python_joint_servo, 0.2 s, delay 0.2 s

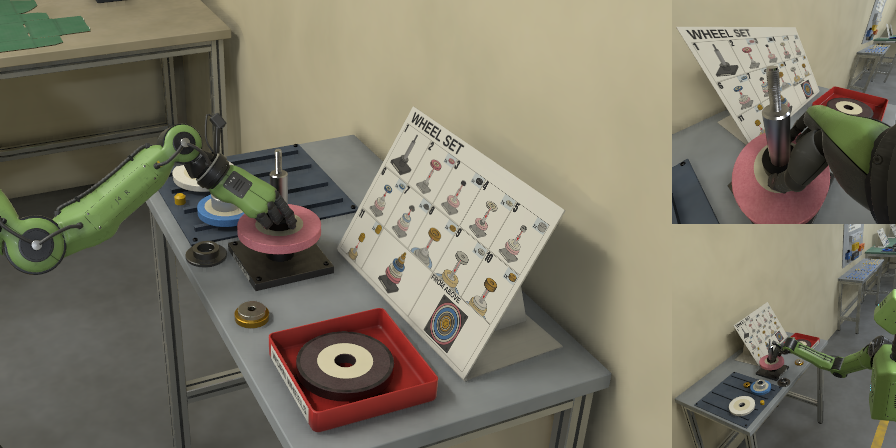R joints 30 34 85 -78 88, 635 -488 89, 57 5 -82, 10 -100 1, 33, tips 16 14 124, 15 79 126, 6 45 63, -10 43 55. Torso joints 628. Base. Camera -304 -1609 930, 60 62 -50, 73 -69 2
arm.servo_j([0.532, 0.601, 1.477, -1.365, 1.543])
arm.gripper.move(0.033)
arm.move_thumb(0.016, 0.014, 0.124)
arm.move_index(0.015, 0.079, 0.126)
arm.move_middle(0.006, 0.045, 0.063)
arm.move_ring(-0.010, 0.043, 0.055)
torso.move(0.628)
base.move(0.000, 0.000, 0.000)

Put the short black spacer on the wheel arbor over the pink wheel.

arm.servo_j([0.532, 0.602, 1.474, -1.362, 1.542])
arm.gripper.move(0.039)
arm.move_thumb(0.016, 0.009, 0.125)
arm.move_index(0.014, 0.084, 0.126)
arm.move_ring(-0.010, 0.043, 0.056)
